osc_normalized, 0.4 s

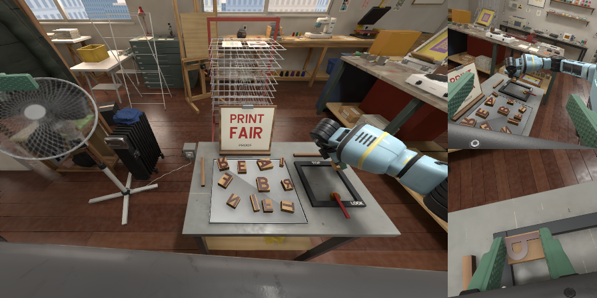R 550 -453 66, 3 -66 -75, -100 -6 2, 41. L 275 291 456, 36 -93 -7, -93 -36 -1, 110. Base. Camera 124 5 543, 71 4 -71, 6 -100 0

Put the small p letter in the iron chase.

[0.003, 0.000, -0.019, -0.005, 0.004, -0.007, 0.42, 0.000, 0.000, 0.000, 0.000, 0.000, 0.000, -1.00, 0.000, 0.000, 0.000]
